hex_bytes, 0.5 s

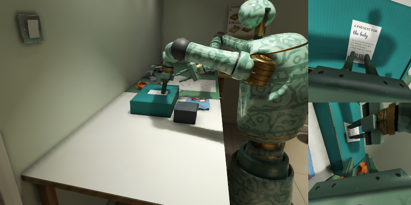R 156 330 1263, -91 42 4, -42 -91 0, 35. L 56 394 1194, -16 99 4, 23 0 97, 30. Base. Camera 1266, 0 37 93, 100 0 0

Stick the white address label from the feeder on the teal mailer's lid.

7728A97729108117FA8178417645FF8028237ECA48800800800
